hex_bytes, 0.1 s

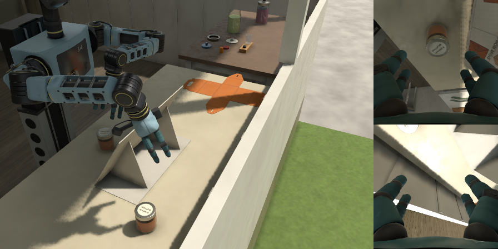R -89 625 774, 26 94 19, -38 -8 92, 93, tips 19 -54 132, 19 55 131, -19 55 131, -19 -54 131. L -320 741 1129, -21 93 -28, 76 -2 -65, 92, tips 19 54 131, 19 -54 131, -19 -54 131, -19 54 131. Base. Camera 905, 0 58 81, 100 -1 0

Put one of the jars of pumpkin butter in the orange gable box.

8BA7748AE7E97B779D2A68008008008008008008008008008008008007D680485C7EF7DF7BA2B7800800800800800800800800800800800800800800800
